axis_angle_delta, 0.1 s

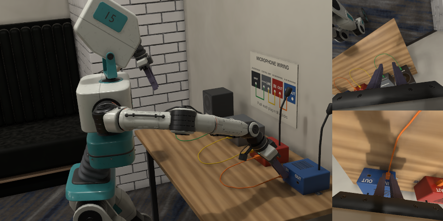R 704 -262 830, 56 12 -82, -20 98 0, 15. L 275 440 1050, 34 -6 -94, 17 99 0, 34. Base. Camera 149 -1707 1609, 8 95 -31, 99 -10 -7

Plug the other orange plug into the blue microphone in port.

right position: 1.1 0.5 0.3; rotation: 0.32 -0.92 0.23 2.2; gripper: 0.0
left position: 0.1 0.0 0.0; rotation: -0.32 0.95 0.06 0.1
base: 0.0 0.0 0.0
